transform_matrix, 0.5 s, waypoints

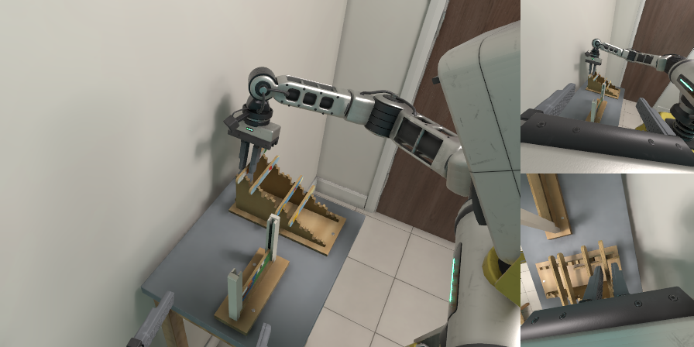R 545 -277 996, 3 27 -96, 99 -11 0, 16. L 380 201 1224, 12 -97 -23, -99 -11 -8, 110. Base. Camera 259 393 1685, 25 -67 -70, -92 -38 3
right matrix: 0.107 0.994 0.034 0.545 0.955 -0.113 0.275 -0.277 0.277 0.003 -0.961 0.996; gripper: 0.016
left matrix: -0.050 -0.991 0.120 0.380 -0.233 -0.105 -0.967 0.201 0.971 -0.077 -0.226 1.224; gripper: 0.110
base: 0.000 0.000 0.000

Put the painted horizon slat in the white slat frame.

right matrix: 0.108 0.994 0.035 0.544 0.955 -0.113 0.274 -0.277 0.276 0.004 -0.961 1.010; gripper: 0.000
